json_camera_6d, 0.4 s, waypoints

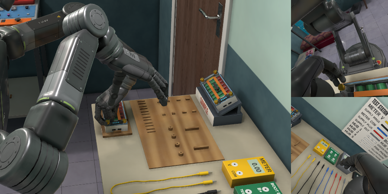R -21 4 951, 0 85 52, 98 -10 16, 96, tips 15 -12 123, 21 106 124, 4 106 125, -13 107 122, -28 104 102. L -130 78 1416, 0 85 53, 85 -28 45, 15, tips 15 -33 124, 24 -62 125, 5 -63 125, -10 -43 56, -22 -42 51. Base. Camera 856, 0 -85 -52
{"right": {"position": [-0.021, 0.004, 0.951], "rotation": [-0.191, -0.512, 0.838, 0.982, -0.097, 0.165], "gripper": 0.096, "thumb": [0.015, -0.012, 0.123], "index": [0.021, 0.106, 0.124], "middle": [0.004, 0.106, 0.125], "ring": [-0.013, 0.107, 0.122], "little": [-0.028, 0.104, 0.102]}, "left": {"position": [-0.130, 0.078, 1.416], "rotation": [-0.533, -0.447, 0.718, 0.846, -0.280, 0.454], "gripper": 0.015, "thumb": [0.015, -0.033, 0.124], "index": [0.024, -0.062, 0.125], "middle": [0.005, -0.063, 0.125], "ring": [-0.010, -0.043, 0.056], "little": [-0.022, -0.042, 0.051]}, "base": [0.000, 0.000, 0.000]}

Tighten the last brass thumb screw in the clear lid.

{"right": {"position": [-0.022, 0.005, 0.952], "rotation": [-0.191, -0.512, 0.838, 0.982, -0.096, 0.165], "gripper": 0.096, "thumb": [0.015, -0.012, 0.123], "index": [0.021, 0.106, 0.124], "middle": [0.004, 0.106, 0.125], "ring": [-0.013, 0.107, 0.122], "little": [-0.028, 0.104, 0.102]}, "left": {"position": [-0.133, 0.078, 1.417], "rotation": [-1.000, -0.004, -0.014, -0.010, -0.518, 0.855], "gripper": 0.017, "thumb": [0.015, -0.031, 0.124], "index": [0.024, -0.063, 0.125], "middle": [0.006, -0.064, 0.125], "ring": [-0.010, -0.041, 0.062], "little": [-0.022, -0.041, 0.055]}, "base": [0.000, 0.000, 0.000]}
